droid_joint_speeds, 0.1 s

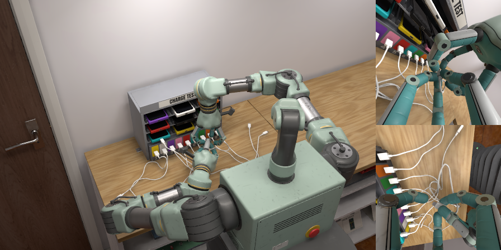R joints 94 17 -92 90 135 -111 -35, 491 -35 152, -9 0 -100, -80 59 7, 40, tips 0 -29 133, 22 13 133, -25 13 133. L joints 52 33 -89 133 -5 -75 -84, 480 -21 152, 81 -57 -12, 5 -13 99, 1, tips 0 12 145, 3 -6 143, -6 -5 146. Torso joints 392. Base. Camera -544 495 1253, 69 -30 -66, -42 -91 -3

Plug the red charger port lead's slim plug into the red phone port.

[0.00, 0.00, 0.00, 0.00, 0.00, 0.00, 0.00, 0.66, 0.000, 0.000, 0.000, -0.007, -0.009, 0.003, 0.000, 0.000, 0.000, 0.00, 0.00, 0.00, 0.00, 0.00, 0.00, 0.00, 0.66, 0.000, 0.000, 0.000, 0.000, 0.000, 0.000, 0.000, 0.000, 0.000, 0.000, 0.000, 0.000, 0.00]
